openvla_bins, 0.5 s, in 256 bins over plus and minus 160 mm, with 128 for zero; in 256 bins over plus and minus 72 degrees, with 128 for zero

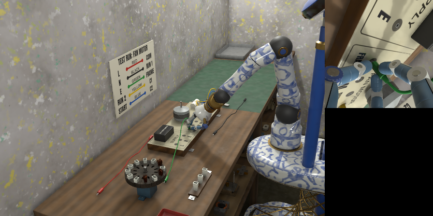R 140 85 1755, -53 56 63, -72 -70 2, 12, tips 0 -20 147, 11 2 144, -11 2 143. Base. Camera 866, -6 -91 -41

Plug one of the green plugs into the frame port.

130 127 127 119 136 114 29 128 126 128 145 133 137 112 132 136 128 128 128
